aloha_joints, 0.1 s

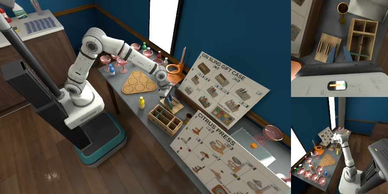R joints 46 30 94 -17 35 36, 482 -487 119, 14 -38 -91, -94 -35 0, 24. Torso joints 400. Base. Camera 9 -796 857, 40 47 -79, 77 -64 0
[0.799, 0.523, 1.640, -0.290, 0.615, 0.625, 0.22, 0.400, 0.000, 0.000, 0.000]

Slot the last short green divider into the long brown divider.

[0.764, 0.553, 1.588, -0.382, 0.693, 0.886, 0.22, 0.400, 0.000, 0.000, 0.001]
